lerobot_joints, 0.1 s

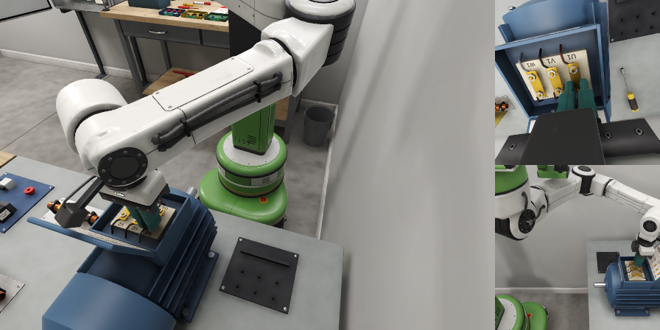R joints -69 83 99 99 -82 -83 144, 761 137 259, -1 0 -100, -8 100 0, 9. Torso joints 562. Base. Camera 928 402 664, -64 -27 -71, -39 92 0
{"j1.pos": -68.7, "j2.pos": 83.1, "j3.pos": 98.9, "j4.pos": 98.8, "j5.pos": -81.9, "j6.pos": -82.5, "j7.pos": 144.0, "grip.pos": 10, "t1.pos": 561.6, "forward.pos": 0.0, "left.pos": 0.0, "turn_left.pos": 0.0}

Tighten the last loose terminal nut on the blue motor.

{"j1.pos": -68.7, "j2.pos": 83.2, "j3.pos": 98.9, "j4.pos": 98.8, "j5.pos": -81.9, "j6.pos": -82.6, "j7.pos": 144.0, "grip.pos": 26, "t1.pos": 561.7, "forward.pos": 0.0, "left.pos": 0.0, "turn_left.pos": 0.0}
